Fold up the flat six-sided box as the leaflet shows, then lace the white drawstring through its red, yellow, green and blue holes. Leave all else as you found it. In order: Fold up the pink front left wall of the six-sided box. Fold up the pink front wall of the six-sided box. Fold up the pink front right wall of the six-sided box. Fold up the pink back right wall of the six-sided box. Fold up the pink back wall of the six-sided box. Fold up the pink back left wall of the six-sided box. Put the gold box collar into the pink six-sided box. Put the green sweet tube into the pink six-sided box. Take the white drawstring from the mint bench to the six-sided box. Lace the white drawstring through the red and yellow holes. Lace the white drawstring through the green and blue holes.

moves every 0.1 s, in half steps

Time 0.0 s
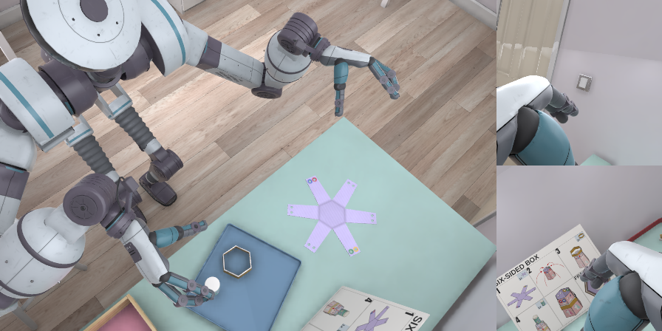C562 R488704303584553514511508401119t521486652i530630654m506630655e354738278 L587701406535554423409539486119t521513652i530370654m506370654e535788492

hold
B500502500
B501506499
B503512498
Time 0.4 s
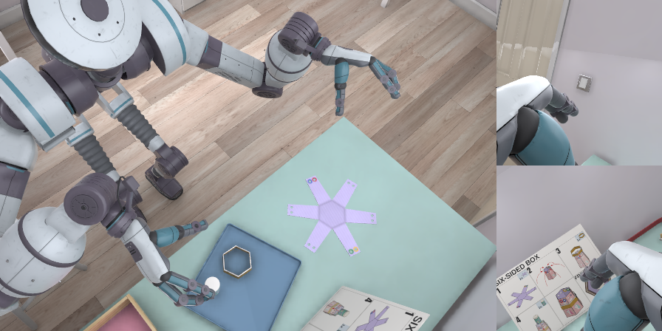C562 R489704303584553514511508401119t521486652i530630654m506630655e355738279 L588700406535554423409540486119t521513652i530370654m506370654e536788493

B504518497
B505524496
B506529495
B506532494
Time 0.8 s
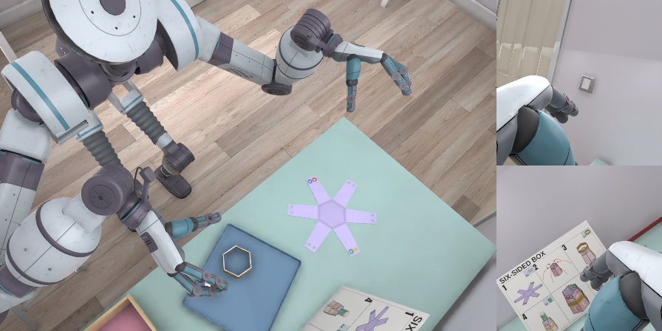C562 R496704308584553513510508401119t521486652i530630654m506630655e361738285 L597701410534554423409540487119t521513652i530370654m506370654e544788496

B507534494
B507535494
B507535494
B507535494
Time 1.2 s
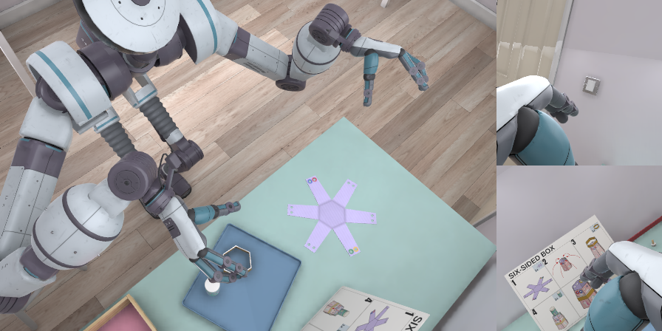C562 R507704315584553511508508401119t521486652i530630654m506630655e371738294 L609701415533554422409539489119t521513652i530370654m506370654e558788502

B507533494
B506529495
B505525496
B504520497
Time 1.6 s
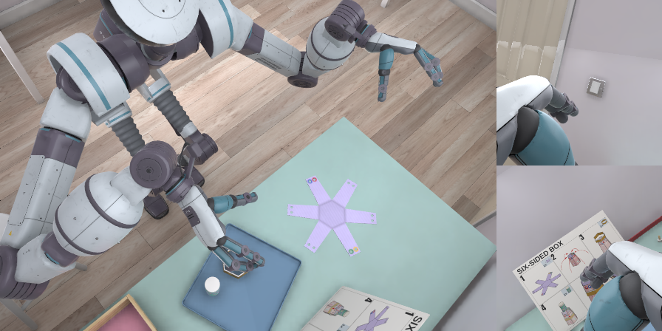C562 R514704320584553510507508401119t521486652i530630654m506630655e379738302 L618701419532554422409539490119t521513652i530370654m506370654e570788507

B503514497
B502508498
hold
hold
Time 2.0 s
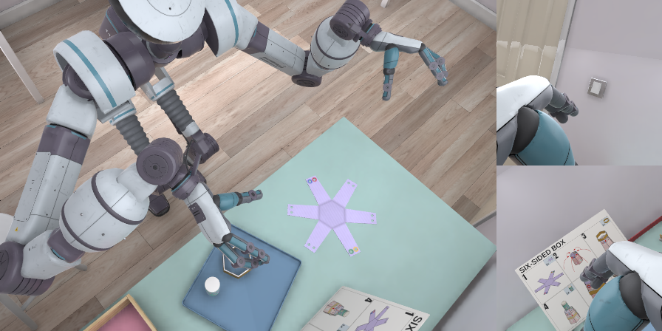C562 R517704322584553509506508400119t521486652i530630654m506630655e382738304 L622701420531554422409539491119t521513652i530370654m506370654e574788508

hold
hold
hold
hold
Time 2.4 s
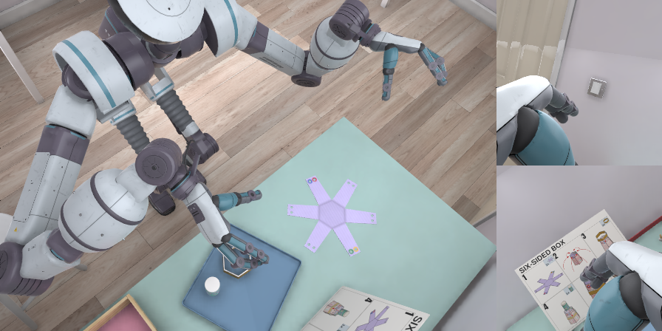C562 R517704321584553509506508400119t521486652i530630654m506630655e382738304 L621701419531554422409539491119t521513652i530370654m506370654e573788508

hold
hold
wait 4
R500502500e494496502 Le492500502
Re492494504 L500502500
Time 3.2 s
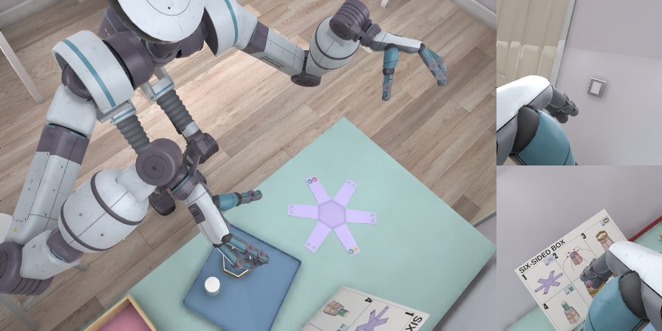C562 R517704321584553509506508400119t521486652i530630654m506630655e382737304 L621701419531554422409539491119t521513652i530370654m506370654e573788508

hold
Re494496504 Le490500503
hold
Re492490504 Le486496505
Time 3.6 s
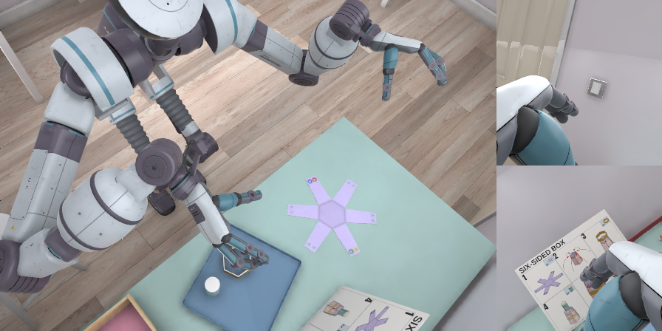C562 R517704321584553509506508400119t521486652i530630654m506630655e380736305 L621701419531554422409540491119t521513652i530370654m506370654e571787509

Re490490507 Le484498505
Re488488507 Le482496503
Re490492507 Le484498503
Re490490507 Le484496505
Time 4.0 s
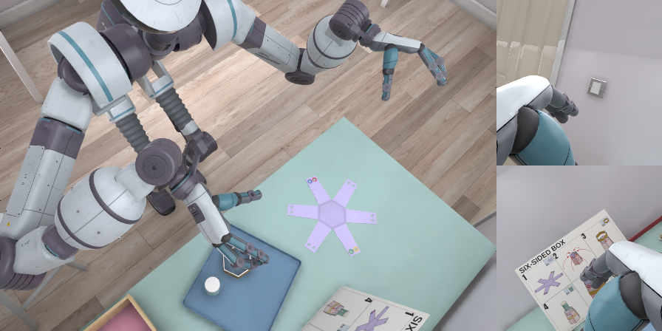C562 R517704321584553509506508400119t521486652i530630654m506630655e378734306 L621701419531554422409539491119t521513652i530370654m506370654e568787510

Re490488507 Le482496505
Re488488507 Le480496505
Re488488509 Le478494505
Re488486509 Le478494507
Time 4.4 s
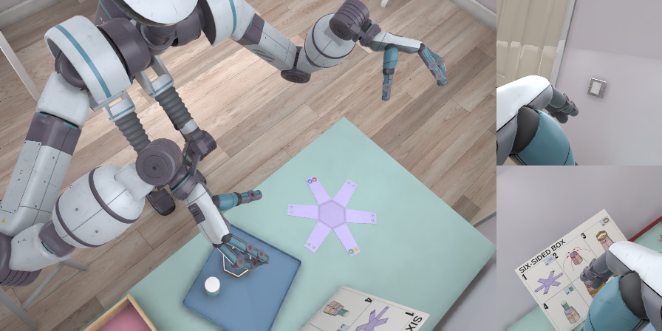C562 R517704322584553509506508400119t521486652i530630654m506630655e376731308 L621701419531554422409539491119t521513652i530370654m506370654e564786511

Re487484509 Le478494507
Re487484509 L500502500e476494505
Re488484509 Le476494505
R500502500e488484509 Le474492506
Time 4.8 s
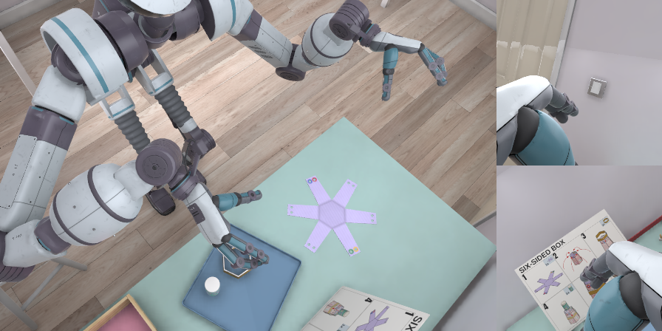C562 R517704321584553509506508400119t521486652i530630654m506630655e373728310 L621701420531554422409539491119t521513652i530370654m506370654e559784512

Re487484509 Le474492508
Re487482509 Le474490508
Re487482509 Le472490508
Re487480509 Le472490506
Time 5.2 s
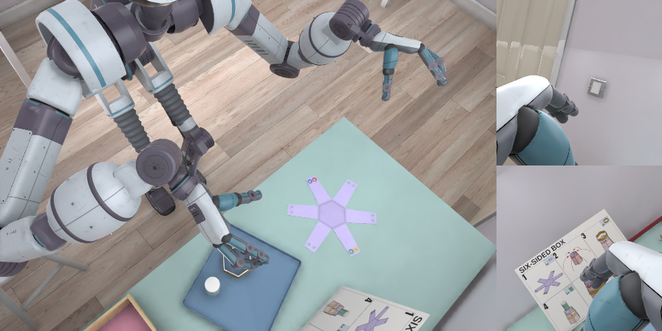C562 R517704321584553509506508401119t521486652i530630654m506630655e371724311 L621701420531554422409540491119t521513652i530370654m506370654e553782514

Re487480509 Le470490506
Re487480511 Le470488508
Re487480511 Le470486508
Re487478511 L500502500e468486508
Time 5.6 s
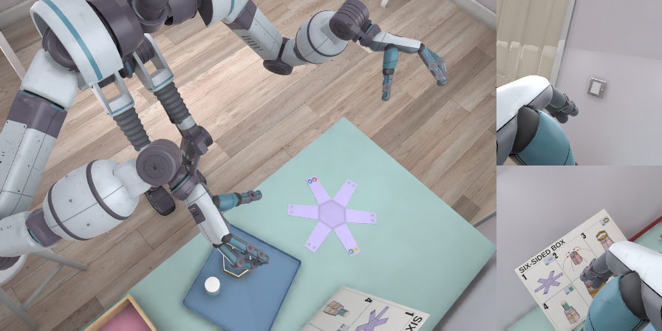C562 R517704321584553509506508400119t521486652i530630654m506630655e368720314 L621701419531554422409540491119t521513652i530370654m506370654e547779515

Re487478511 Le468486506
Re487478511 Le468486506
R500502500e489478511 Le468484506
Re489476511 Le468482508
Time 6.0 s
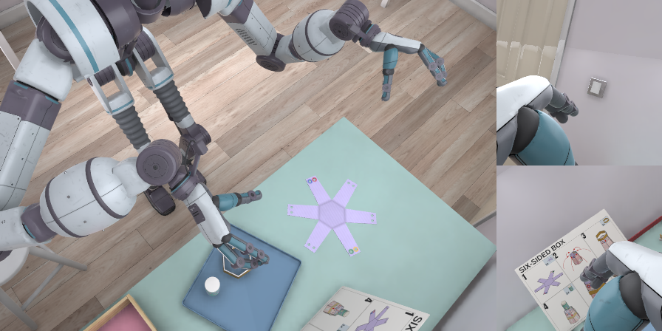C562 R517704321584553509506508400119t521486652i530630654m506630655e365715316 L621701419531554422409539491119t521513652i530370654m506370654e540776517

Re489476511 Le468482508
Re489476511 L498502500e468482506
Re489476511 Le468482506
Re489474511 Le468478506
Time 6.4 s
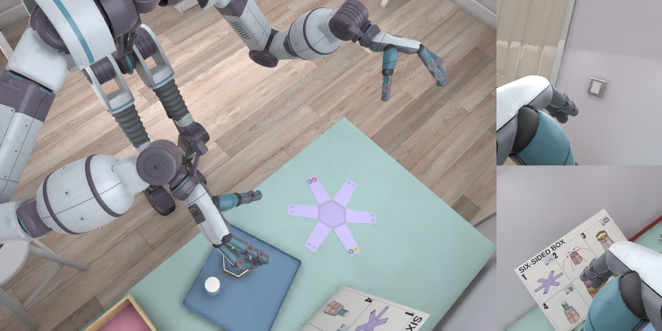C562 R517704321584553509506508400119t521486652i530630654m506630655e363710318 L621701419531554422409540491119t521513652i530370654m506370654e534772518

Re489474513 Le468478506
R498502500e489474513 Le468478506
Re491476513 Le470478506
Re491476513 Le470476506
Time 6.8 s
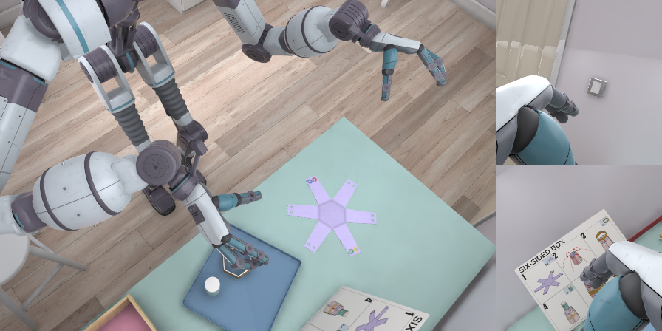C562 R517704321584553509506508400119t521486652i530630654m506630655e360704321 L621701419531554422409540490119t521513652i530370654m506370654e527767519

Re493476512 Le470476504
Re493474510 Le472478504
Re493476510 Le474478504
Re495476512 Le474476504
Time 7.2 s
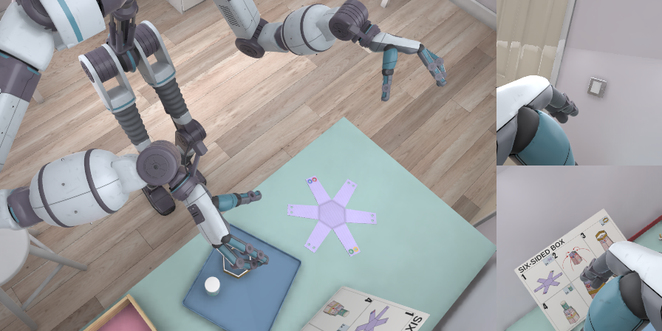C562 R517705321584553509506508401119t521486652i530630654m506630655e359699323 L621701419531554422409540491119t521513652i530370654m506370654e521763520

Re495478512 Le474476504
Re495478510 Le476478503
Re495480510 Le478480503
Re497480510 Le480480501
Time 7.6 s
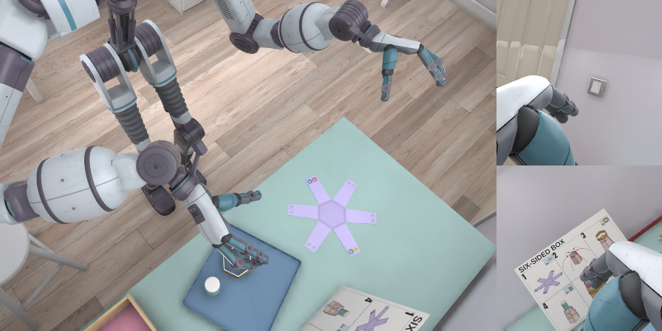C562 R517705321584553509506508401119t521486652i530630654m506630655e357694326 L621701419531554422409540491119t521513652i530370654m506370654e516758521

R500498500e497480510 Le482480501
Re497484512 Le482482501
R500498500e497498516 L500498500e484482501
Re499512522 Le486484503
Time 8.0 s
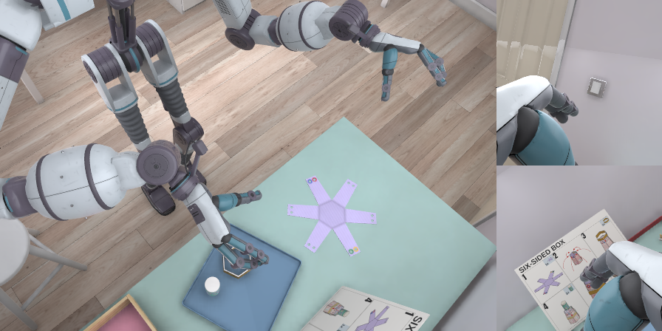C562 R517704321584553509506508401119t521486652i530630654m506630655e356692329 L621701419531554422409539490119t521513652i530370654m506370654e512754521

R500498502e502528528 L500498502e488486501
R500498502e502538534 Le490488501
R500498500e504540536 Le490488501
Re504538534
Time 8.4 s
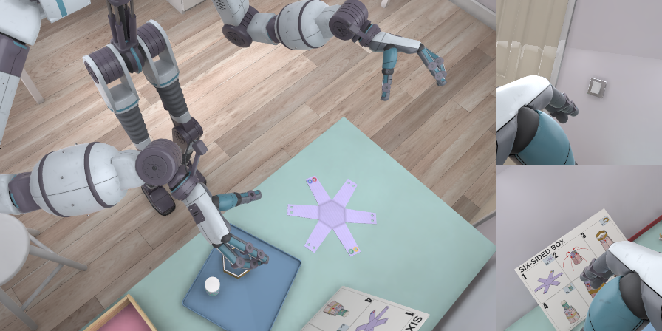C562 R517704322584553510506508401119t521486652i530630654m506630655e357699335 L621701420531554422409540490119t521513652i530370654m506370654e510751522

Re506532530 L500498498
Re506526528
Re505520522
Re503516518
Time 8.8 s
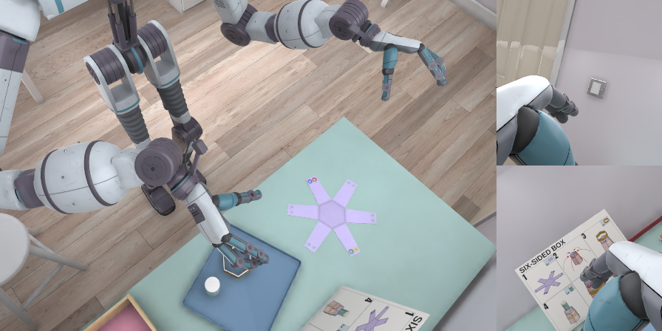C562 R517704322584553510506508401119t521486652i530630654m506630655e358704341 L621701419531554422409540491119t521513652i530370654m506370654e508749522

R500500500
Re502508508 L500494500
L500498500
R500498500
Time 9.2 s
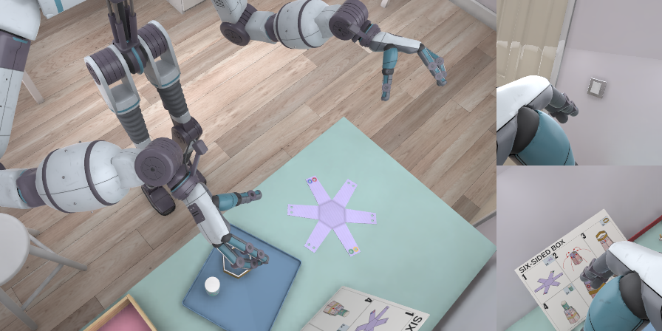C562 R517704321584553509506508401119t521486652i530630654m506630655e358706343 L621701419531554422409539491119t521513652i530370654m506370654e508749522

hold
hold
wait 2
Rt506503501i500503499m500501500
Rt542529502i502516493m500510499
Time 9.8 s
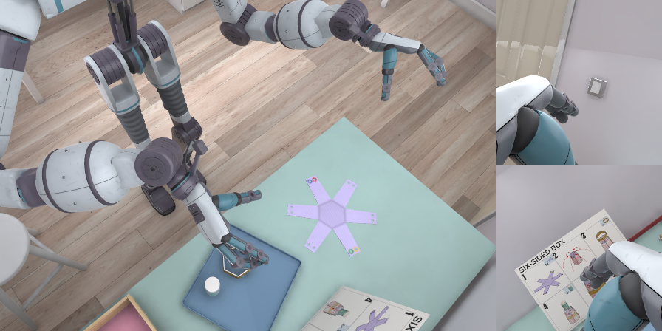C562 R517704321584553509506508400119t523487652i530630653m506630655e358706343 L621701419531554422409539490119t521513652i530370654m506370654e508749522

Rt570565487i505533481m500527494
Rt566597462i507541470m500545482
Rt520607443i505528477m501540479
Rt484580453m501529480
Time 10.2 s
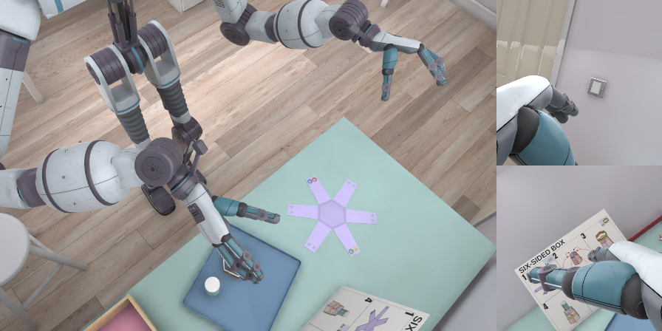C562 R517704321584553509506508400068t602583619i536668630m506674639e358706343 L621701419531554422409539490119t521513652i530370654m506370654e508749522

Ri501507493m500514487
Rt486511495i501501498m500505495
Rt492498507i502497502m500477516
Rt490487516i503485513m500408525
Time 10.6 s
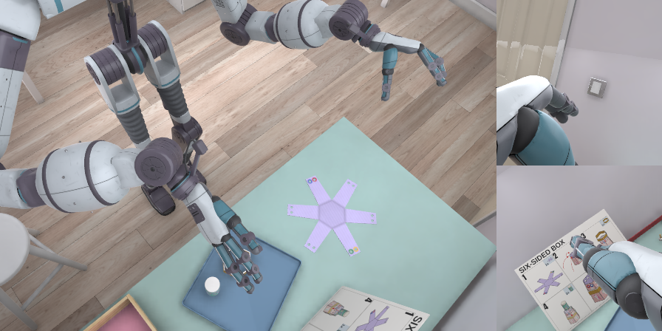C562 R517704321584553509506508400032t577623597i537669630m506682632e358706343 L621701419531554422409539490119t521513652i530370654m506370654e508749522

Rt481480519i504479515m501370481
Rt472477518i503480513m501395437
Rt477487508i501486508m501454435
Rt487495499
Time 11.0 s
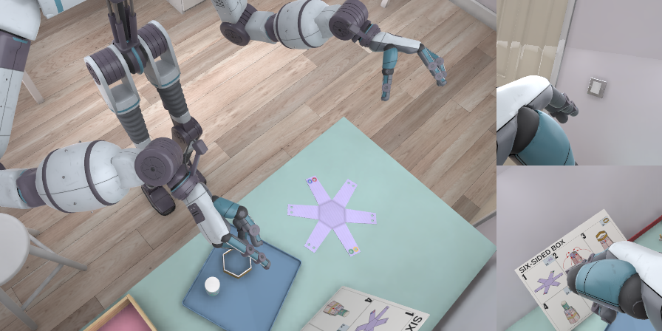C562 R517704321584553509506508400000t548600618i540640649m507549593e358706343 L621701419531554422409539490119t521513652i530370654m506370654e508749522

Rt497497498i500498500m500499491
Rt500496502i500499500m500501493
Rt500498500
R502502504504500498500t499498501i500502499
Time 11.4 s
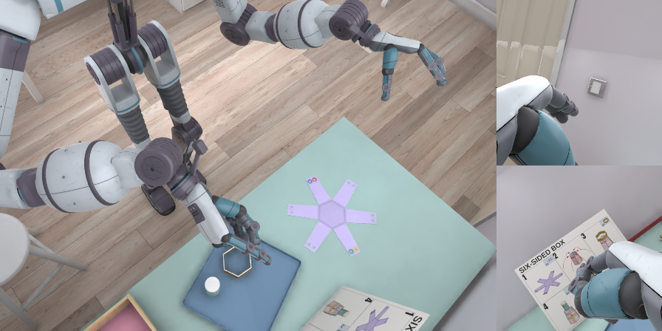C562 R517704321584553509506508400000t545597618i540634652m507550582e358706343 L621701419531554422409539490119t521513652i530370654m506370654e508749522

R505504512508498496500t499499499i501504498
R509506519514498493500i501503498
R512506525521496491500i501504498e500504504
R516508533529496488500i500504498e500502502
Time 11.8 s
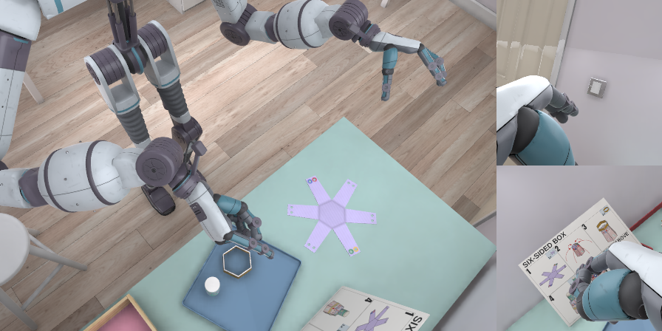C562 R519705326587547516508518402000t544596617i540631653m507550580e358707344 L621701419531554422409539490119t521513652i530370654m506370654e508749522

R516508539535496486500i500504498e500504504
R519510549541496484500e500508506
R519506553547498481500e498510508
R519504557555498479500e498510508
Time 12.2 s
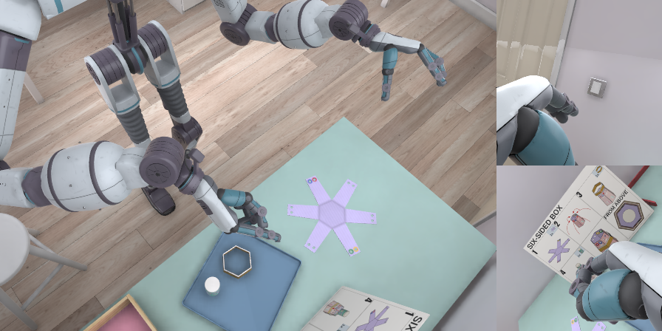C562 R523706336591530530514545412000t544595617i539631653m507550580e359709346 L621701419531554422409539490119t521513652i530370654m506370654e508748522

R520502559563498478500e499512510
R518500561569498478500e499514510
R518492561575500479500e499512512
R516490559581500481500e501514512
